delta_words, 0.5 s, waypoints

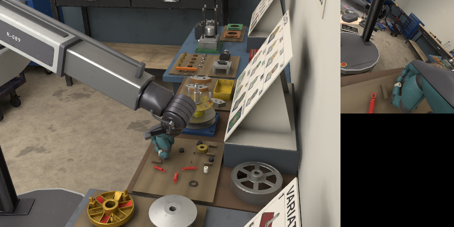R -53 652 886, 1 100 -1, -42 1 91, 0, tips 17 34 104, 19 59 104, 6 36 86, -9 31 78, -18 32 70. Base. Camera 660, -2 50 87, 100 4 0

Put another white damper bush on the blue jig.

R right 5 up 33 away 4 cw 4t500506498i501493497m500497493r500498493l502498492 B500500500
